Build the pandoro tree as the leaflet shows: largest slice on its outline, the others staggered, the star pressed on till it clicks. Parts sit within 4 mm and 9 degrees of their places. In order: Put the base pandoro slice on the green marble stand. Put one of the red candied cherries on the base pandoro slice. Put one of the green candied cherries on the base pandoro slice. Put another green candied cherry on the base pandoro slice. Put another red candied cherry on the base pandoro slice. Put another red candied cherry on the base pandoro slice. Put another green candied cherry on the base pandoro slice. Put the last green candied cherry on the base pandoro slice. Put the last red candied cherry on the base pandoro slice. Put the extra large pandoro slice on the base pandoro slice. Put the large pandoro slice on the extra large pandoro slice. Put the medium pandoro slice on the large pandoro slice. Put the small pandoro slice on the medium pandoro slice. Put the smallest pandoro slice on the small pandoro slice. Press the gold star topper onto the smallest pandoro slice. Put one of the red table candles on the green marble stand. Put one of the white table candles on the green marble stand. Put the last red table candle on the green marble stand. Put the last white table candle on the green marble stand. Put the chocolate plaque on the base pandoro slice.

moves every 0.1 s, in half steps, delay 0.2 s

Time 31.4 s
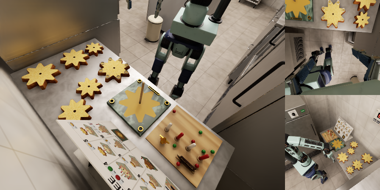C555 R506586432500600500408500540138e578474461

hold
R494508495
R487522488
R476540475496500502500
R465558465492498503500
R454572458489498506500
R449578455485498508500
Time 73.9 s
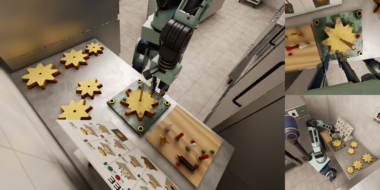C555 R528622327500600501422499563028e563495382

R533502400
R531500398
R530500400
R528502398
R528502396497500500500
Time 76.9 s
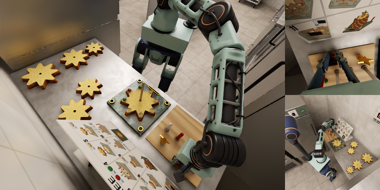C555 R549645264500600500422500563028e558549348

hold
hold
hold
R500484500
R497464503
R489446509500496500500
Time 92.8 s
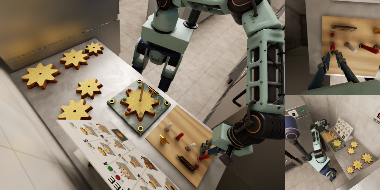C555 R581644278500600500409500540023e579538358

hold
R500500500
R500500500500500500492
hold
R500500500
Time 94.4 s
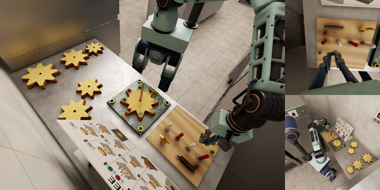C555 R572630289500600499409501540015e579519368

R422504575e481454526
R413506562e474464514
R402506551e462472503
R395504540e454480493
R394506530e453488486
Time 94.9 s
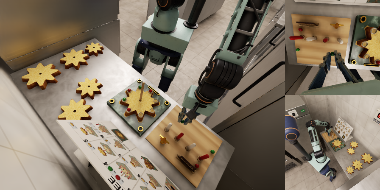C555 R550630309500600499408501540015e572506374

R393506521
R393504516
R403504511
R415504506
R434502501
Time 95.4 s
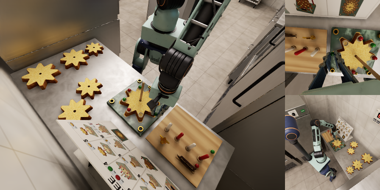C555 R521632314501600500408501540015e557503370

R455502502
R470502503
R486500501
hold
hold
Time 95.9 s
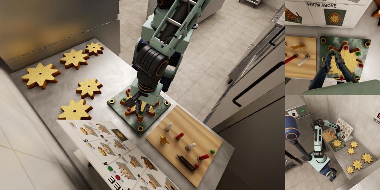C555 R510632315500600500409500540015e550504367

hold
hold
R501508499
R504516498e508512491
R504516498
R501512499
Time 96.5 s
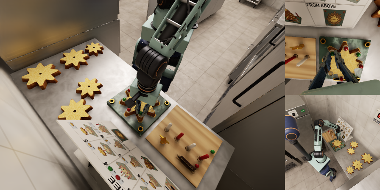C555 R510633315500600500409500540015e550505367

R500508500
R500504500
R500500500
hold
hold
hold
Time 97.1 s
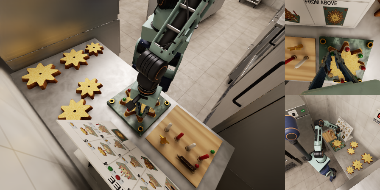C555 R510635314500600500409500540015e551507365

R500500500500500500508
hold
hold
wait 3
R501482499
R504464496500500500503
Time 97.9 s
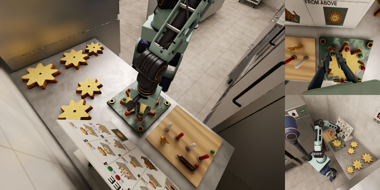C555 R510635314500600500409500540023e551507366

R516454482
R528458469
R533474465
R531486466
R526494472
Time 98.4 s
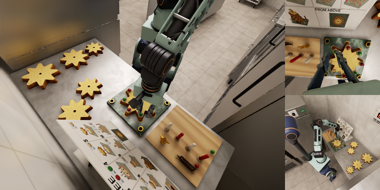C555 R515626310500600500408500540026e554504368

R524496474500500500503
R540498469
R559496459e531520493
R580494454e541522497
R593494455e542522498
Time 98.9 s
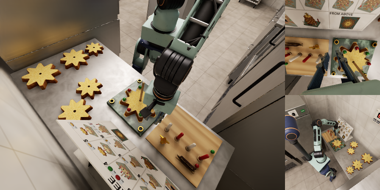C555 R522625302500600500409500540029e557507367

R600492459e543522501
R602492463e541522503
R602492466e538522503
R605494469e537524501
R604494470e535528500
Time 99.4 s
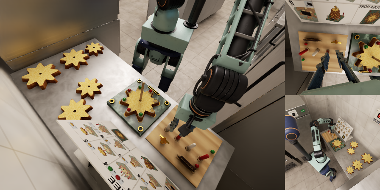C555 R547623291499600500409499540029e569513366

R605494469
R599494472
R594494475
R584496477
R563502482
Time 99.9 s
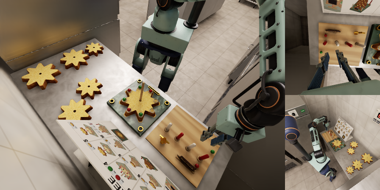C555 R578621282499600500409499540029e579524365

R538510489
R522516493
hold
R501504499
hold
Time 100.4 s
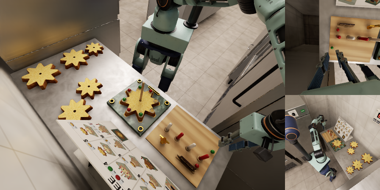C555 R591622278500600500409499540029e581531363

hold
hold
R499516501
R499532501
R499548501
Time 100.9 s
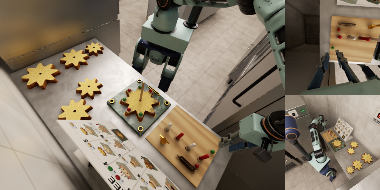C555 R591624278500600500409500540029e581531362

R500556500e510528495
R499560499
R501558499
R500546500
R500534500
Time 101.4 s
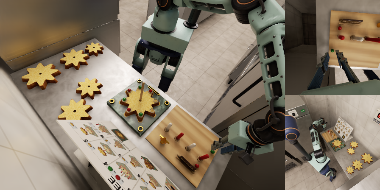C555 R591639278500600500409500540029e582538360

R500526500
R500518500
hold
R500502500
R501500499500500500486
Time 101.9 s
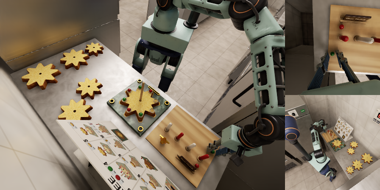C555 R591645279500600500409500540029e582541359

hold
hold
hold
hold
hold
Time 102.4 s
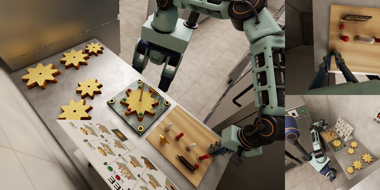C555 R591645278500600500409500540015e582542359

R499480501
R497458500
R492434503500502500500
R480424506500504500500
R466432510500504500500
R457452515500504500500e494456516
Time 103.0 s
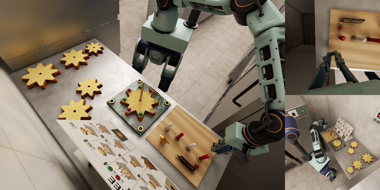C555 R590635279500600500409500541015e581533362

R458476513501504501500e495472512
R465492511501504501500e495482506
R462500514500504500500e496484504
R456504522500506500500e493476510
R442506542500508500500e492464517
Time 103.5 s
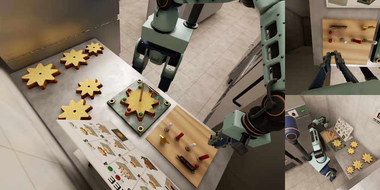C555 R580626282500600500410500544015e580525364

R430508558500508500500
R424508571501510501500
R422508575501510501500
R425508578501510501500
R428510581501512501500e484458526
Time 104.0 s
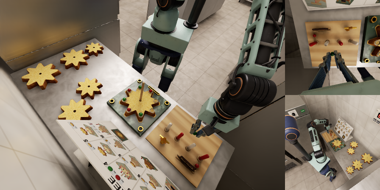C555 R563627294500600499414501551015e577514370

R428510584501512501500e483462525
R431508581501510501500e477464522
R434508581501510501500e471466520
R437508578503508500500e471470517
R446508567503504500500
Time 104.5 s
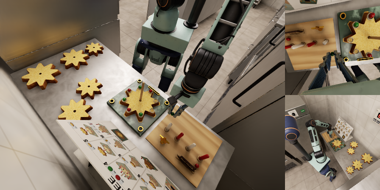C555 R544630316500600499419501559015e571502377

R458506551501502501500
R472504537
R481502523
R489502512
hold
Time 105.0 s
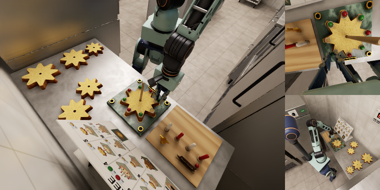C555 R530631334500600499422500563015e563495381

hold
hold
hold
R500508503
R499516504
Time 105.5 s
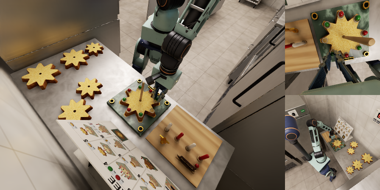C555 R529632334500600500422500562015e563495381

R499518501
R500514500
R500508500
hold
hold
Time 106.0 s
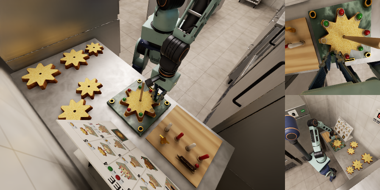C555 R529635335500600500422500563015e562497379

hold
R500500500500500500508
hold
hold
hold
hold
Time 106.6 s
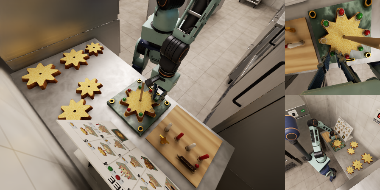C555 R529635335500600500422500563023e562497379

hold
R501482499
R503464494500500500503
R508454480
R515452460500500500504
R526458434e522512496
R532470415e529530478
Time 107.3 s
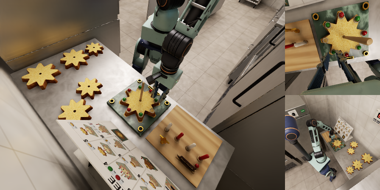C555 R530628332500600500422500563028e564494383

R537486406
R538494402
R537498404
R537500406
R540502404
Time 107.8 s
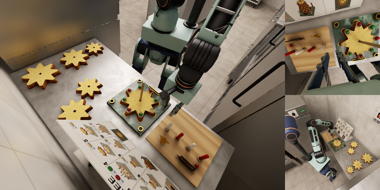C555 R540622308499600501422499563028e569505374

R543502406
R547500410
R549500414e500564459
R545502430e499558466
R543500444e496550472
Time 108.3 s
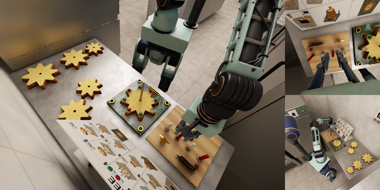C555 R551622283499600501422499563028e570522361

R535500462
R527500473
R527504479
R532508477
R536526476
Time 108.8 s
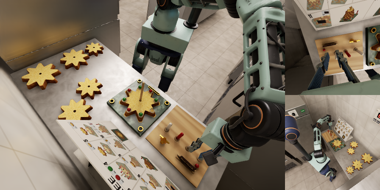C555 R561622271500600500422499563028e569533355

R537542474
R528554482
R515554489
R505542494
R503526497
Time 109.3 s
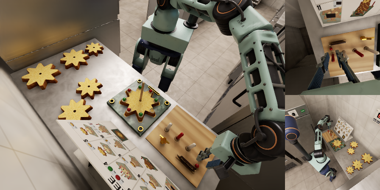C555 R570630266500600500422499563028e567543351

R501514499
R500504500
hold
hold
hold
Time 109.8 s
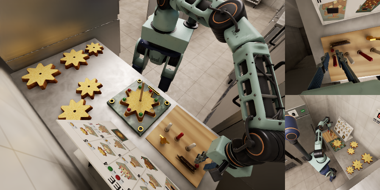C555 R570637265500600500422500563028e567547350

R501512501
R501524501
R501530501
R500528500
R499522501
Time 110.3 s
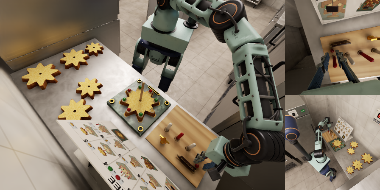C555 R571641265500600500422500563028e567549350

R500516500
R500508500
hold
hold
R500498500500500500486
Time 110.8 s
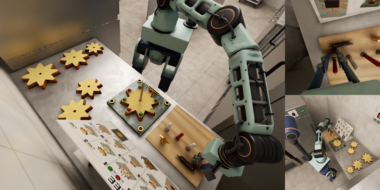C555 R570645265500600500422500563028e567551350

hold
R500500500
hold
hold
hold
